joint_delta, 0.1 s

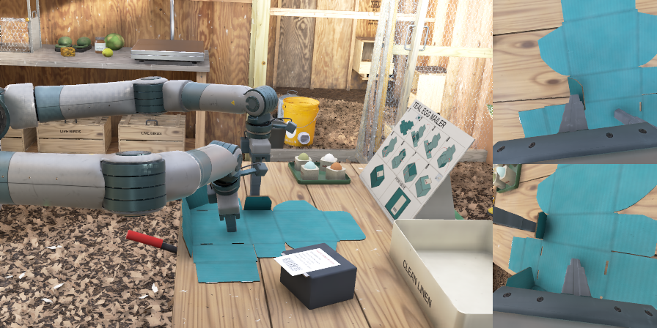R joints 99 33 -105 95 -78 50 -117, 684 -52 867, 18 47 -86, -3 -88 -48, 0. L joints 94 7 -85 52 -92 98 -139, 764 60 906, 0 4 -100, -6 -100 -4, 0. Torso joints 580. Base. Camera 444 -1368 1510, 19 92 -33, 98 -18 5

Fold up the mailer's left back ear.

R494496494498495499501500 L482478494486492481509500 B500500500
